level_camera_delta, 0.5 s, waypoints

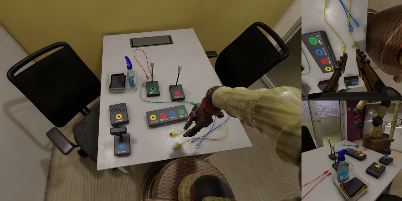R 188 700 255, -20 98 -10, 10 -8 -99, 29. Base. Head 3 58. Camera 857, 0 85 53, 100 0 0

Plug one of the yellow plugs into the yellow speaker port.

R478558464508458502500 B500500500 E499500
